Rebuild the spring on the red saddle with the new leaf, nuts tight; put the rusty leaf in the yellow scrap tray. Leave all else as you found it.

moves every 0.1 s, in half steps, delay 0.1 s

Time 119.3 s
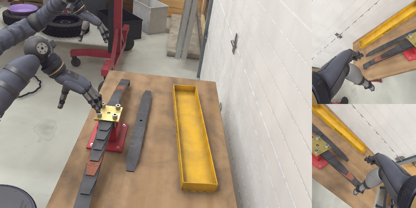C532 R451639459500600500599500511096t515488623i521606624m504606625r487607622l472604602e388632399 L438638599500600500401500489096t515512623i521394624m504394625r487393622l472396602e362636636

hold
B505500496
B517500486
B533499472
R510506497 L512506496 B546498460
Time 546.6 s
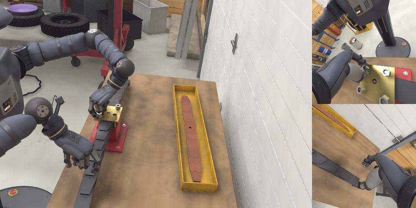C532 R458671425500600500599500490061t515509625i524585626m506585626r490540566l478539560e379647372 L457684517499600499588501548011t518467624i522441626m506440625r490457556l478458551e441636592

L502500499502522499500t494475490m499510496
L502500499500522500500
L502500499500522500500
L502500499501522497500
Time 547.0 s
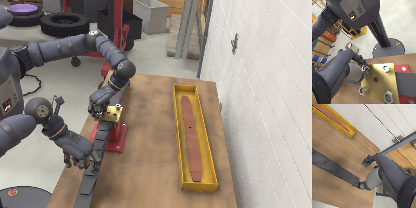C532 R458671425500600500599500490061t515509625i524585626m506585626r490540566l478539560e379647372 L457684517499600499593501537011t518467624i522441626m505441625r490457556l478458551e443637588

L502500499501520497500e504494482
L500500500500512500500t493474489
L500500500
Lt501476490i498520491m501507496
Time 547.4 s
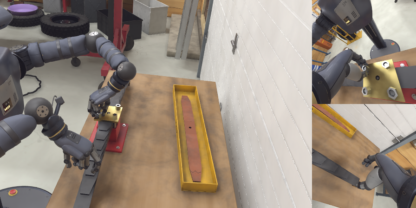C532 R458671425500600500599500490061t515509625i524585626m506585626r490540566l478539560e379647372 L457684516500600499596501526010t510466623i522440626m505442625r490457556l478458551e443636586

hold
L501500502502502499500t504477491
L501500502502510499500
L500500504500518500500
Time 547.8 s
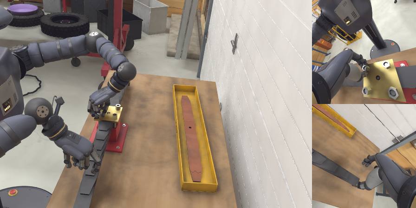C532 R458671425500600500599500490061t515509625i524585626m506585626r490540566l478539560e379647372 L457684516500600500597500525009t510466623i524440626m507442625r490457556l478458551e443636585

L500500504500522500500
L500500504502522499500t504476490m499506497
L500500504502516499500
hold
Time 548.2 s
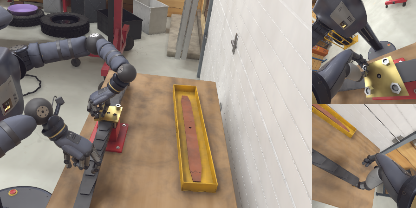C532 R458671425500600500599500490061t515509625i524585626m506585626r490540566l478539560e379647372 L457684516500600500599500512010t512466624i524440626m506443624r490457556l478458551e444637582

hold
Lt503481494i497516494m500504499
Lt501494498i499506498m500501499
Lt500501500i500499500m500499500
Lt500502500i501498500m500498500
Lt500503500i500497500m500497500
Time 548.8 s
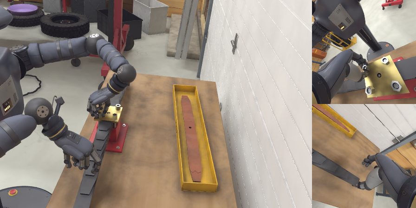C532 R458671425500600500599500490061t515509625i524585626m506585626r490540566l478539560e379647372 L457684516500600500599500510014t512468624i524437626m506441624r490457556l478458551e444637582

Lt500504500i500496500m500496500
Lt501509500i500492499m500489500r500502504l500500503
Lt502507500m500488500r500501503l500501503
Lt502504500i500496499r500502507l501502506
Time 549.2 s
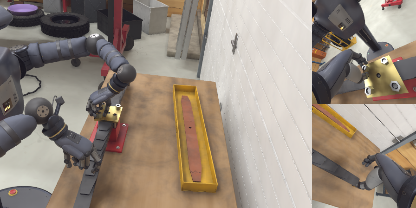C532 R458671425500600500600500490061t515509625i524585626m506585626r490540566l478539560e379647372 L457684517500600500600500510032t513476624i524429625m506429625r490459559l478459554e444637582

Lt502498500i500501500m500499500r500501508l501502506
L501498502500504500500t502490499i499506500m500506500r500501505l501501504
L501498502500510500500t501498501i500502501m500502501r500500503l500500503
L500500500500518500500t501498500i500501500m501500500l500500501e502494486
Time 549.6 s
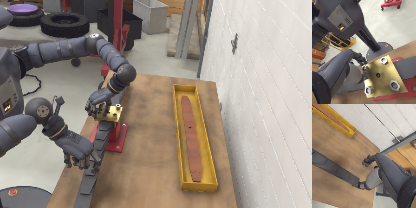C532 R458671425500600500600500490061t515509625i524585626m506585626r490540566l478539560e379647372 L458684517500600500600500507023t515471624i523433625m506432625r490460565l479461559e444637582

L498500501500524500500t500503501m500501501
L500500500500524500500t500502500m500502500
L500500500500524500500
L500500500500534500500
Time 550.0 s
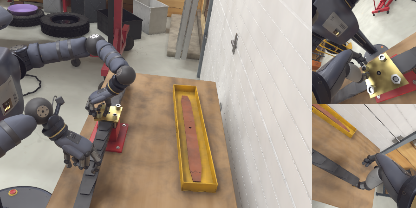C532 R458671425500600500599500490061t515509625i524585626m506585626r490540566l478539560e379647372 L458684517500600500599500489026t515474624i524432625m506432625r490460566l479461560e445636578

L500500500500544500500e503486470
L499500498500532500500
hold
hold
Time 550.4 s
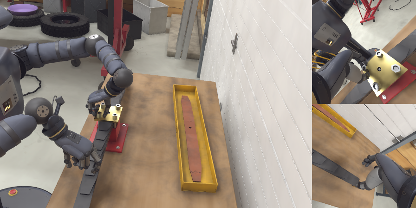C532 R458671425500600500599500490061t515509625i524585626m506585626r490540566l478539560e379647372 L457684516500600500595500468026t515474624i524432625m506432625r490460566l479461560e446634574

hold
Lt500497500i500504500m500504500
Lt500496500m500505500
Lt500496500i500505500m500505500
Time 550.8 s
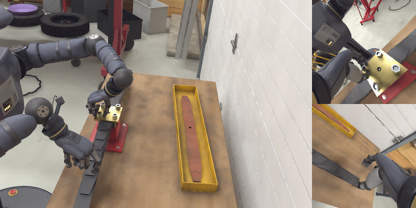C532 R458671425500600500599500490061t515509625i524585626m506585626r490540566l478539560e379647372 L458684517500600500595500469021t515472624i524435625m506436625r490460566l479461560e446634574

Lt500496500i500505500m500505500
Lt500497500i500505500m500505500
Lt500497500i500505500m501500500
Lt500501500i500505500m500499499
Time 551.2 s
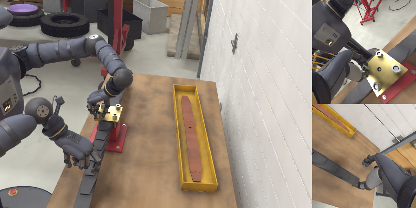C532 R458671425500600500599500490061t515509625i524585626m506585626r490540566l478539560e379647372 L457684517500600500595500469015t515469624i524440626m506439626r490460566l479461560e445634574

Lt501494498i499503499m500505498
Lt502484495i498507497m499510496r500500497l500500498
Lt502477492i498510496m499513495l501500497
L500498500500502500500r500500497
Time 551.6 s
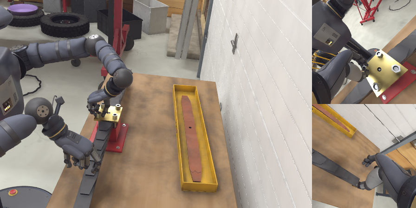C532 R458671425500600500599500490061t515509625i524585626m506585626r490540566l478539560e379647372 L457684517500600500595500469011t516467624i523442625m506439625r490460564l479461558e445635574

L500498500500512500500i498510496r500500497l501499497e497482490
L500498500500524500500m500512495r500500497e495472482
L499500498500542500500r500500497l500500498e492460471
L499500498500558500500r500500497l500500498
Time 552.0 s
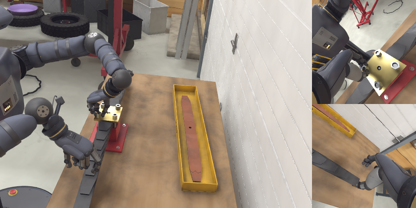C532 R458671425500600500599500490061t515509625i524585626m506585626r490540566l478539560e379647372 L457684517500600500588500453011t518467624i523442625m506440625r490460560l479460555e445629571

L500498500500566500500t499476490i498512495m499512494l500500498e494476471
L501500502500566500500t497474489i498514494m499513494r500499498l500499498e493472477
L501500502502552499500t495471487i498517493m500514493l500499498
L501498502502536499500t493472487r499499498e495484489
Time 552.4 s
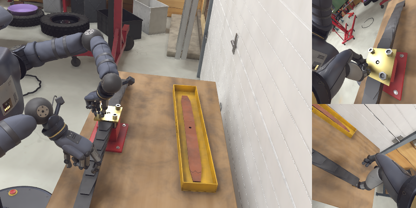C532 R458670425500600500599500490061t515509625i524585626m506585626r490540566l478539560e379647372 L457684516499600500557501418008t525465623i524441625m506443624r491459558l479459552e444625565

L503500501500518500500t491472487m500512494r499499499l500499499
L504498503499506498500t488473487l500499499
hold
Lt487474488i496514494r500498499
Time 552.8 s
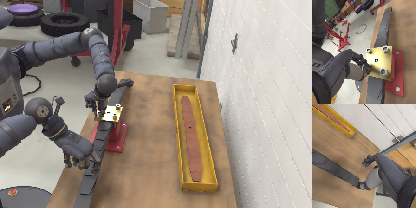C532 R458671425500600500599500490061t515509625i524585626m506585626r490540566l478539560e379647372 L457684516499600500553500415005t524463623i525443625m504443624r490458557l478458551e443624565

Lt494481493i497510496m501510495r500499499
Lt496493498i499503499m501503499r500501500
Lt500501500i500499500m500499500r500501501
Lt500502500i500498500m500498500
Lt500503500i500497500m500497500
L500500500t499504500i500496500m500496500
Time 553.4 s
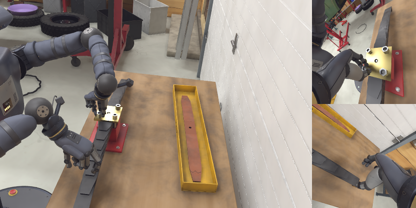C532 R458671425500600500599500490061t515509625i524585626m506585626r490540566l478539560e379647372 L457684517500600500553500415012t525467623i525440625m503440625r490458557l478458551e443624565

Lt494511501i500489500m501489500r500502503l500500503
Lt492511501m502488500r500501506l500501504
Lt493507500i499493500m502493500l501502506
Lt496502500r500501503l500501503
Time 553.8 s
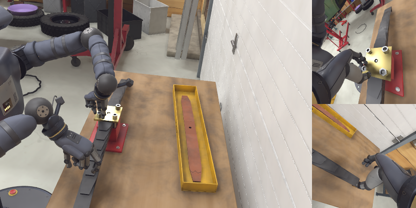C532 R458671425500600500599500490061t515509625i524585626m506585626r490540566l478539560e379647372 L457684517500600500553500415033t518477624i525430625m505429625r490460562l478459555e443624565

L498496501t498500500m501501500r500500502
L500488500r500500502l500500502e495486498
L500474500t499500500r500500502e489474496
L498466501500498500500r500500502e487466496
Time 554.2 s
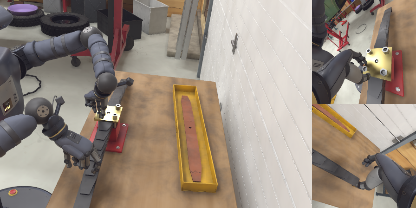C532 R458671425500600500599500490061t515509625i524585626m506585626r490540566l478539560e379647372 L458682517500600500553500415033t516477624i524429625m506429625r490460564l478460558e442621565

L498470510500484500500e489474505
L502480521500466500500l500501501e493486522
L506492542500440500500r500500501e497498547
L508498561500416500500l501501501e494502572
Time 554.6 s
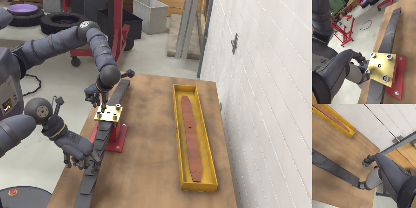C532 R458671425500600500599500490061t515509625i524585626m506585626r490540566l478539560e379647372 L458677521500600500572500430032t515477624i524429625m506430625r490460566l478461559e440617569

L507500566500406500500e488504587
L504500561498410501500e482504588
L502508544498434501500e486506565
L501518524501462502500
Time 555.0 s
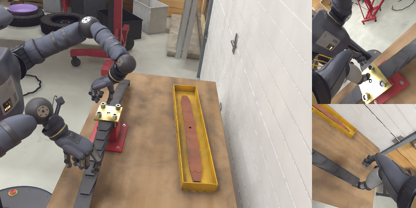C532 R458670425500600500599500490061t515509625i524585626m506585626r490540566l478539560e379647372 L459678533500600499599500485032t515477624i524429625m506430625r490460566l479461560e437618586

L500528509501482502500
L501532502500494500500
L501526502
L500514500
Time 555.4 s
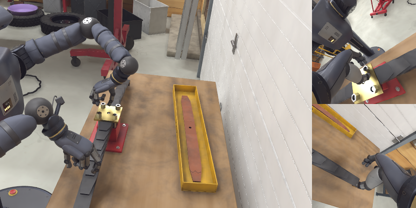C532 R458671425500600500599500490061t515509625i524585626m506585626r490540566l478539560e379647372 L459684534500600500600500493032t515477624i524429625m506430625r490460566l479461560e438621589

hold
hold
L500500500
hold
Lt500498500i500502500m500503500
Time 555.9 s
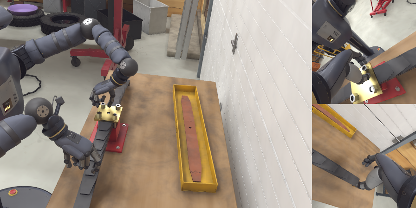C532 R458671425500600500599500490061t515509625i524585626m506585626r490540566l478539560e379647372 L459684534500600500600500492032t515477624i524430625m506430625r490460566l479461560e438622589

Lt500496500i500504500m500504500
Lm500504500
Lt499496500i500504500m500504500
Lt499497500i500504500m500504500
Lt500497500m500504500
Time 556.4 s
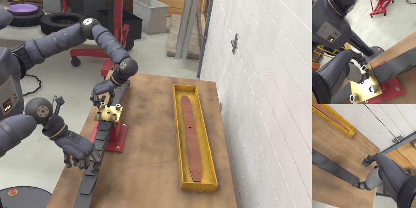C532 R458671425500600500599500490061t515509625i524585626m506585626r490540566l478539560e379647372 L459684534500600500600500492022t515472624i524435625m506436625r490460566l479461560e438622589

Lt500497500i500504500m500504500
Lt500497500i500504500m500504500
Lt500497500i500504500m500499500
Lt500496500i500504500m500499500
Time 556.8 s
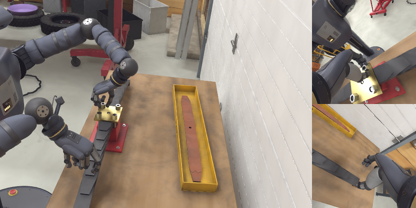C532 R458671425500600500599500490061t515509625i524585626m506585626r490540566l478539560e379647372 L459684534500600500600500492016t515469624i524439625m506438626r490460566l479461560e438622589

Lt500496499i499501500m500503499
Lt501486496i498506498m500509497r500500497l500500498
L500500500500502500500t502482494i498509497m500511496
L499500498500510500500t502480492i498511496m499511495r500500497l501500497
L498500496500522500500r500500497e503494485
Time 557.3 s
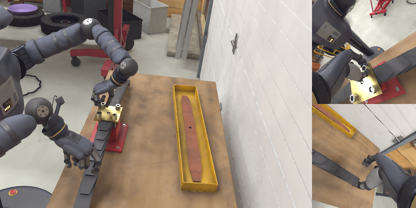C532 R458671425500600500599500490061t515509625i524585626m506585626r490540566l478539560e379647372 L459684534500600500600500491012t516466624i523440625m507439625r490460564l479461558e438622589

L496500497500540500500r500500497l501499497
L496498497500558500500t501478491i498511495m500511495r500500497
L496498497500568500500t500475490i498513495m500512495r500500497l500500498e507496470
L499498498500568500500t498472488i498515494m500512495r500499497l500500498
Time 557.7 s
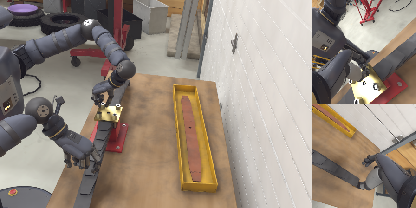C532 R458671425500600500599500490061t515509625i524585626m506585626r490540566l478539560e379647372 L459684534500600500591500460011t520466623i523440625m505441624r490460560l479460555e439621583

L500498500502554499500t495473488m500511495l500500498
L500500500502536499500t492473488i498517493r500499498l500499498e500492487
L501498502500520500500
Lt490473488m501509495r499499499l500499499
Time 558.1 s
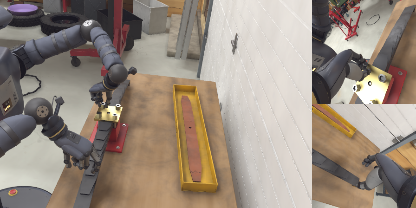C532 R458671425500600500599500490061t515509625i524585626m506585626r490540566l478539560e379647372 L459684534499600500572500430010t520465624i524438625m505443624r490459557l479459552e440620580

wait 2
Lt497479491i497515494m500507496r500499499l500499499
Lt499492497i499506498m500503498l500500499
Lt500501500i500499500m500499500r500501500l500501500
Lt500502500i500498500m500498500r500501501l500501501
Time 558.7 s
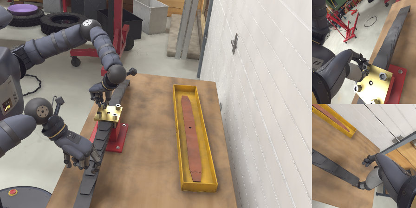C532 R458671425500600500599500490061t515509625i524585626m506585626r490540566l478539560e379647372 L458684534499600500571500430012t517466624i525437626m506442624r490458556l478459551e440620580

Lt500503500i500497500m500496500
Lt500503500i500496500m500496500
Lt499508500i499493500m500489500r500500502l500500502
Li499496500m500489501r500501506l501501503
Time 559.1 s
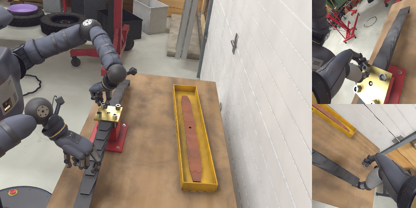C532 R458671425500600500600500490061t515509625i524585626m506585626r490540566l478539560e379647372 L459684534500600500571500430022t516471624i525432626m506436625r490459558l478459552e440620581

hold
Lt499505501i500497500m500496501r500500503l501502503
L498494501t499512501i500489500m500490500r500500502l501502503
L498484501t499520501i500481500m500483500r500500502
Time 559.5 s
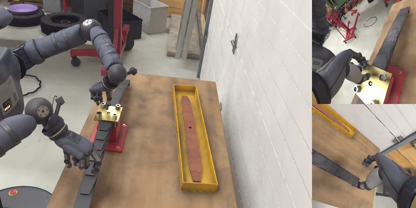C532 R458671425500600500599500490061t515509625i524585626m506585626r490540566l478539560e379647372 L459684534500600500571500430039t515480625i524426626m506425626r490460563l479462556e440620581

L500466500500498500500t500517500i499484500m500484500r500500502
L501446502500490500500r500500502l500499501
L501428511500468500500e478462509
L501416520500444500500l500499501e466448517
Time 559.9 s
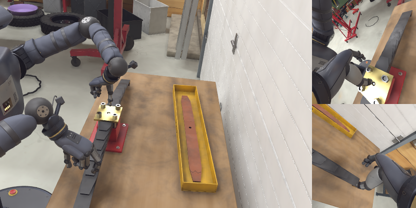C532 R458671425500600500599500490061t515509625i524585626m506585626r490540566l478539560e379647372 L459673535500600500578500438072t515496625i523410626m506410626r490460566l479462558e437615582

L503414532500418500500l500500501e463454537
L502422544500400500500l500500501e462470557
L505444558500392500500
L506466569500392500500e458514602
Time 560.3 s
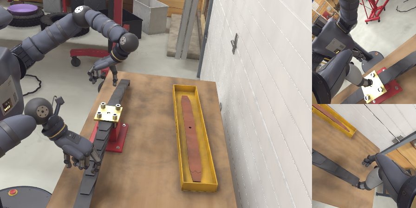C532 R458671425500600500599500490061t515509625i524585626m506585626r490540566l478539560e379647372 L459657543500600500600500501072t515497625i523410626m506409626r490460566l478461559e429608593

L507484575500392500500e454536617
L506496578500392500500e445552622
L505500580500390500500e431554616
L507500580500390500500e421556605
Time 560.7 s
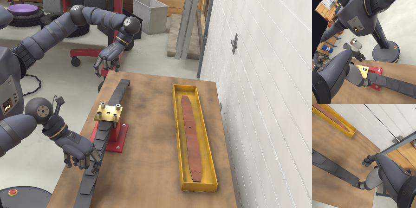C532 R458671425500600500600500490061t515509625i524585626m506585626r490540566l478539560e379647372 L461656560501600500569500572072t515497625i523410626m506409626r490460566l478461559e417617618

L505498572500392500500e413546589
L503500563500392500500e408538576
L504500552500392500500e413538562
L503500541498400501500e430548549
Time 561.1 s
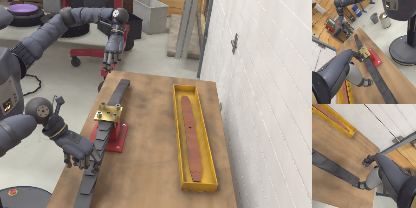C532 R458670425500600500600500490061t515509625i524585626m506585626r490540566l478539560e379647372 L462655574501600500496500600072t515497625i523410626m506409626r490460566l478461559e398626635

L503498528498422501500
L502498517500446500500
L501498506500472500500
hold
